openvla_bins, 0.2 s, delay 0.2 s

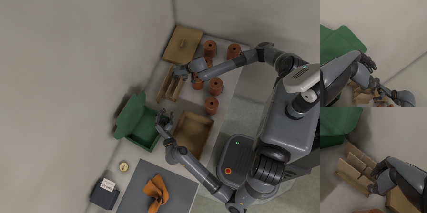R 124 -171 1539, 9 37 92, -93 -30 21, 26, tips 17 26 124, 25 68 125, 6 68 125, -13 40 67. L 38 33 1276, 35 -89 28, 93 31 -20, 26, tips 17 -26 124, 25 -68 125, 6 -68 125, -13 -40 67. Base. Camera 1468, -14 -37 -92

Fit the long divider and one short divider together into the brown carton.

129 130 133 128 128 128 68 128 128 128 128 128 128 128 128 128 128 128 128 128 128 128 128 128 128 68 128 128 128 128 128 128 128 128 128 128 128 128 128 128 128
